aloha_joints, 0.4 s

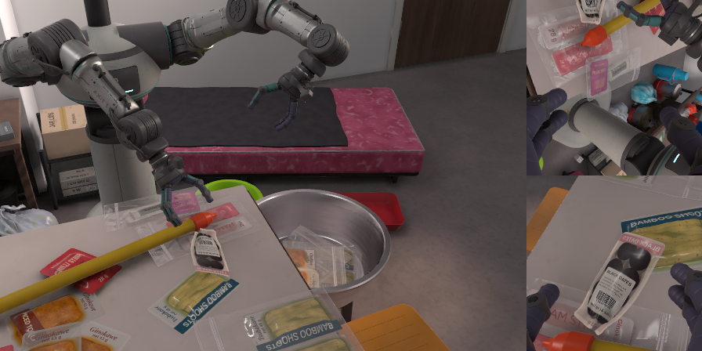R joints 121 -19 22 66 -21 -11 106, 484 72 658, 58 36 -73, 47 -88 -7, 68, tips 0 -40 95, 8 40 97, -8 39 97. L joints 129 27 3 46 21 -97 63, 405 246 779, -4 -69 -72, -16 -71 69, 58, tips 0 35 96, 8 -34 97, -8 -34 97. Torso joints 17. Camera 1243 -89 1242, -77 30 -55, 36 93 1
[2.252, 0.472, 0.054, 0.801, 0.370, -1.695, 1.094, 0.69, 0.000, 0.035, 0.096, 0.008, -0.034, 0.097, -0.008, -0.034, 0.097, 2.115, -0.337, 0.387, 1.160, -0.363, -0.191, 1.859, 0.82, 0.000, -0.040, 0.095, 0.008, 0.040, 0.097, -0.008, 0.039, 0.097, 0.017]

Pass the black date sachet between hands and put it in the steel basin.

[2.252, 0.472, 0.055, 0.800, 0.371, -1.696, 1.095, 0.69, 0.000, 0.034, 0.096, 0.008, -0.035, 0.097, -0.008, -0.035, 0.097, 1.908, -0.416, 0.494, 0.770, -0.747, -0.599, 2.211, 0.83, 0.000, -0.040, 0.096, 0.008, 0.040, 0.097, -0.008, 0.039, 0.097, 0.017]
